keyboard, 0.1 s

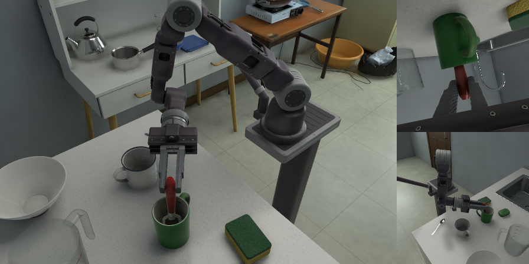R -66 536 448, -1 20 -98, 100 0 -1, 22. Camera 669, -1 65 76, 100 1 0

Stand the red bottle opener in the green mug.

> f4 z30
